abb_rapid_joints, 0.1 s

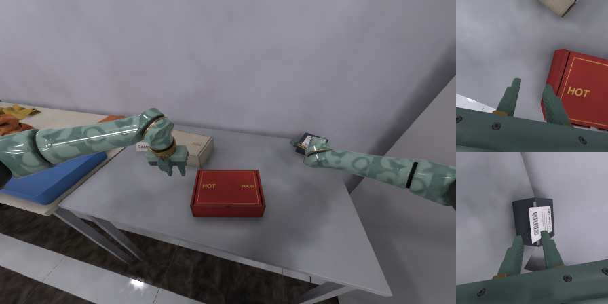R joints 86 46 -101 82 35 -67 25, 699 -375 113, 79 -36 -50, 46 -21 86, 28. L joints 96 40 -91 102 -132 99 -148, 529 180 146, 18 0 -98, -1 -100 0, 36. Torso joints 301. Base. Head 0 40. Camera 166 0 546, 76 0 -65, 0 -100 0
T_ROB_R: MoveAbsJ [85.9,45.5,-100.5,82.0,35.1,-67.2,24.6], vmax, fine, tool0;
T_ROB_R: g_MoveTo 28.3;
T_ROB_L: MoveAbsJ [95.6,40.4,-91.1,102.3,-132.5,99.3,-147.9], vmax, fine, tool0;
T_ROB_L: g_MoveTo 35.8;
Set_torso [301.4];
Set_base [0.0,0.0,0.0];
Set_head [-0.1,40.2];

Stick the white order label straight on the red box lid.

T_ROB_R: MoveAbsJ [85.6,45.4,-100.5,81.8,34.2,-67.1,25.2], vmax, fine, tool0;
T_ROB_L: MoveAbsJ [95.6,40.3,-91.1,102.3,-132.4,99.3,-147.9], vmax, fine, tool0;
